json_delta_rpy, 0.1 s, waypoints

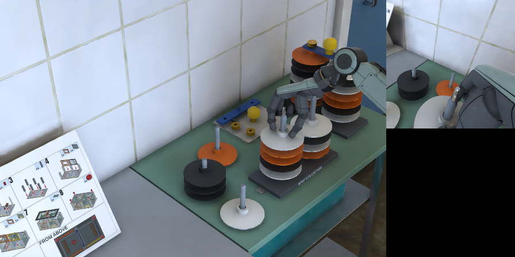R 473 183 178, -12 35 -93, 95 32 0, 26, tips 20 25 148, 20 86 150, 8 54 82, -13 49 74. Base. Camera -613 1113 1213, 70 -41 -59, -53 -85 -3

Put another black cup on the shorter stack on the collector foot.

{"arm": {"position": {"x": -0.1, "y": 0.1, "z": 25.1}, "thumb": {"thumb_x": 0.0, "thumb_y": 1.0, "thumb_z": 0.0}, "index": {"index_x": -0.1, "index_y": 0.3, "index_z": 0.0}, "middle": {"middle_x": 0.0, "middle_y": -0.4, "middle_z": 4.4}, "ring": {"ring_x": 0.0, "ring_y": -1.0, "ring_z": 4.8}}}
